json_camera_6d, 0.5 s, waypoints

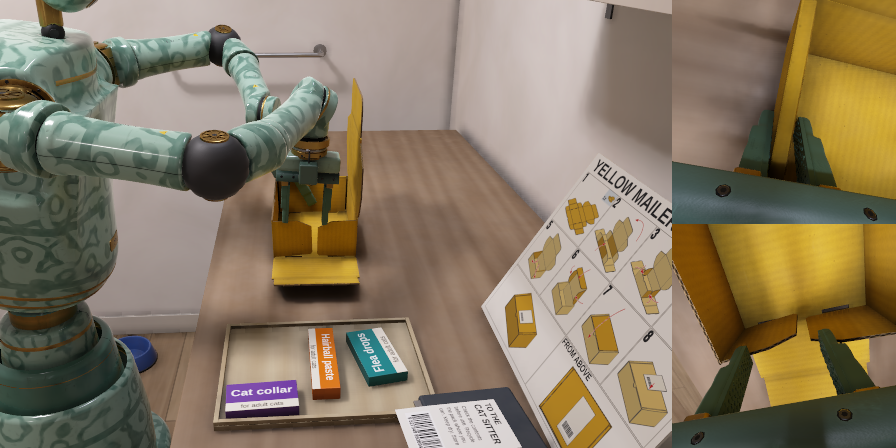R -57 -14 1174, -7 92 39, 100 5 8, 61. L -57 -59 1403, 45 82 36, 4 39 -92, 20. Base. Camera 542, 1 -92 -40
{"right": {"position": [-0.057, -0.014, 1.174], "rotation": [-0.050, -0.396, 0.917, 0.996, 0.047, 0.075], "gripper": 0.061}, "left": {"position": [-0.057, -0.059, 1.403], "rotation": [0.891, -0.430, -0.143, 0.039, 0.387, -0.921], "gripper": 0.020}, "base": [0.000, 0.000, 0.000]}

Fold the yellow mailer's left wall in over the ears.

{"right": {"position": [-0.056, -0.006, 1.177], "rotation": [-0.052, -0.391, 0.919, 0.996, 0.047, 0.077], "gripper": 0.062}, "left": {"position": [-0.055, -0.056, 1.411], "rotation": [0.896, -0.420, -0.145, 0.043, 0.407, -0.913], "gripper": 0.007}, "base": [0.000, 0.000, 0.001]}
